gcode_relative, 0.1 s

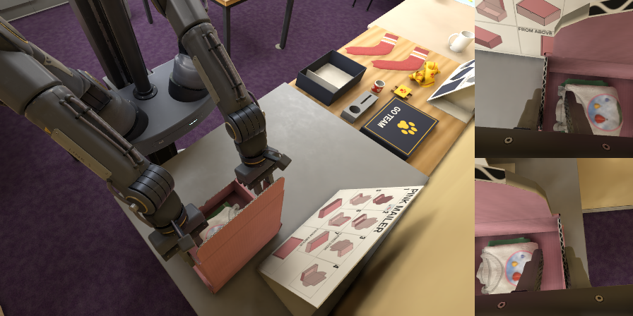R 575 -224 222, 43 0 -90, 0 -100 0, 26. L 578 11 223, 43 0 -90, -1 -100 0, 27. Base. Camera 729 -251 832, -39 39 -83, 68 73 2

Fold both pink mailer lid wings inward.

T1 G91 G1 X0.3 Y2.1 Z-0.2 A0.0 B0.0 C0.0 S27.8
T2 G91 G1 X0.0 Y-1.8 Z-0.1 A0.0 B0.0 C0.0 S27.8
